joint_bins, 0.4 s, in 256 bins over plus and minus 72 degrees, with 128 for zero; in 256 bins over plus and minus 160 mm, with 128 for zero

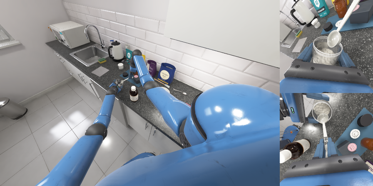R joints 12 58 49 18 -104 105, 733 -282 154, 11 29 -95, 93 -37 -1, 13. L joints -28 45 39 7 -19 127, 782 -166 76, 79 -46 -41, -61 -46 -65, 77. Torso joints 712. Base. Head -29 50. Camera 98 -38 724, 56 -31 -77, -48 -88 0

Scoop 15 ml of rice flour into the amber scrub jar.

119 133 111 116 138 131 0 128 128 128 127 128 129 183 128 128 128 128 128 128
